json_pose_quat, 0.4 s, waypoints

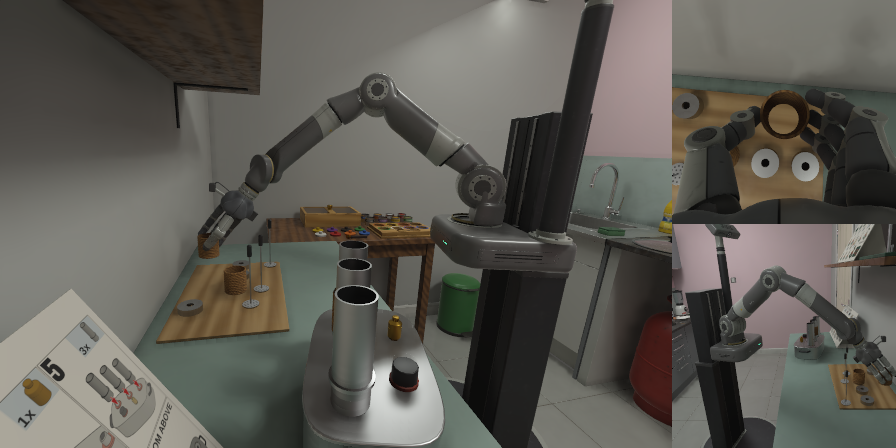R 847 -16 127, 59 18 -79, 30 -95 0, 57, tips 0 -41 176, 30 36 178, 0 40 178, -30 36 178. Base. Camera 446 896 419, 2 -97 -24, -100 -3 4
{"arm": {"position": [0.847, -0.016, 0.127], "rotation": [0.050, -0.935, -0.142, -0.322], "gripper": 0.057, "thumb": [0.000, -0.041, 0.176], "index": [0.030, 0.036, 0.178], "middle": [0.000, 0.040, 0.178], "ring": [-0.030, 0.036, 0.178]}, "base": [0.000, 0.000, 0.000]}

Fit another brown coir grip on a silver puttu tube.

{"arm": {"position": [0.811, 0.042, 0.161], "rotation": [0.024, -0.941, -0.066, -0.330], "gripper": 0.042, "thumb": [0.000, -0.037, 0.175], "index": [0.030, 0.035, 0.178], "middle": [0.000, 0.035, 0.178], "ring": [-0.030, 0.035, 0.178]}, "base": [0.000, 0.000, 0.001]}
